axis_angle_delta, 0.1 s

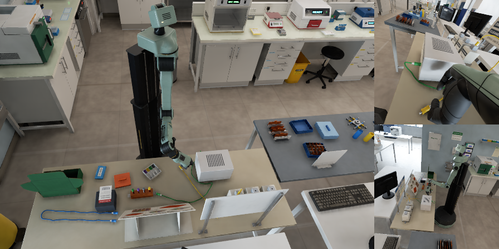R 410 -221 90, -16 18 -97, 95 30 -10, 14, tips 22 33 129, 23 80 131, 8 52 89, -13 48 80. Base. Camera 893 -1016 1571, -34 56 -75, 82 58 6

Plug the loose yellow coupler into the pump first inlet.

position: 0.4 -0.6 -0.8; rotation: 0.26 -0.09 0.96 10.9; gripper: 1.5; thumb: 0.0 0.1 0.0; index: 0.0 0.1 0.0; middle: -0.1 0.0 0.0; ring: 0.0 0.0 0.0
base: 0.0 0.0 0.0
